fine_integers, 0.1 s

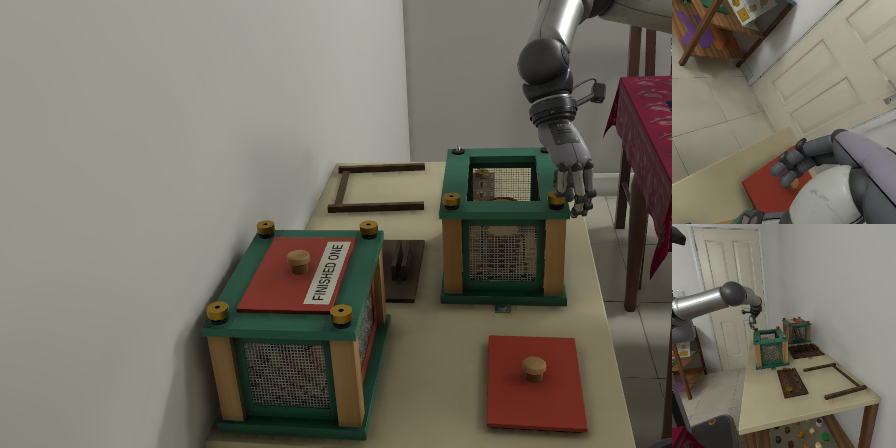R 455 74 178, 0 -1 -100, -3 100 -1, 36, tips 18 13 105, 20 61 105, 6 62 106, -8 34 55. Base. Camera 826 1042 661, -3 -90 -44, -99 8 -9
45512,7420,17754,453,-31363,90,3558,1818,1343,10483,1975,6112,10503,584,6209,10557,-821,3394,5503,0,0,0

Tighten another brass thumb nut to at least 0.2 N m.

47072,7783,17724,539,-31410,5,2555,1170,2380,10275,1972,6058,10499,580,6239,10553,-823,3389,5475,5,3,0
